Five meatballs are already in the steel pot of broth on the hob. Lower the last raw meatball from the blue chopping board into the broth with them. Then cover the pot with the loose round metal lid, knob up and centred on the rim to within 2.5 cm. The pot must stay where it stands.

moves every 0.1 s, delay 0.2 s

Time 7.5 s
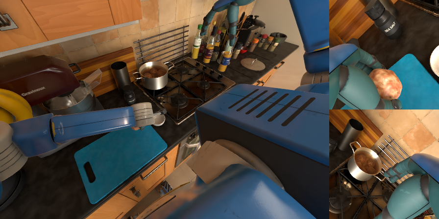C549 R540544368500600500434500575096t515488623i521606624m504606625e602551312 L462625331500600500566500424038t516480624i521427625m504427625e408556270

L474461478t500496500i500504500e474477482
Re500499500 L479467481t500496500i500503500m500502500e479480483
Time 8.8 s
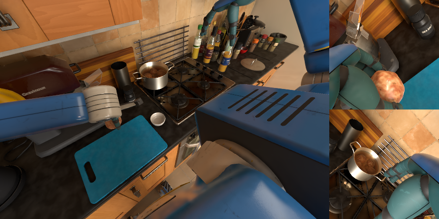C549 R541544368500600500434500575096t515488623i521606624m504606625e603551312 L446601319500600500566500425044t515486625i522426626m504427626e391540258

B497471499
B496463498
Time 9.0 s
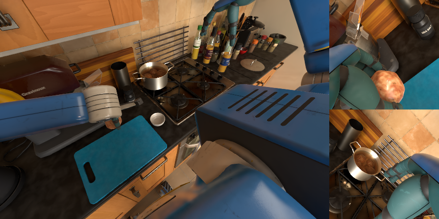C549 R541543368500600500434500575096t515488623i521606624m504606625e604551313 L447601319500600500566500425044t515486625i522426626m504427626e392540259

B496455498
B495450498
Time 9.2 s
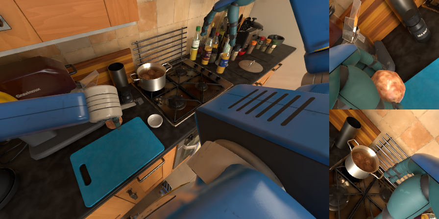C549 R541543368501600500434500575096t515488623i521606624m504606625e605551314 L447601319501600500566500425044t515486625i522426626m504427626e393540260

B494444497
B494440497
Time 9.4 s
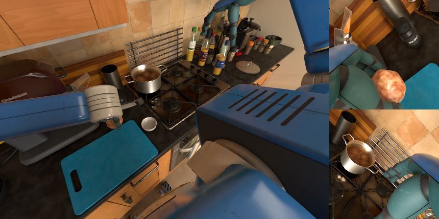C549 R541543369500600500434500575096t515488623i521606624m504606625e604551313 L447601320500600500566500425044t515486625i522426626m504427626e393540260

B494435497
B493431496
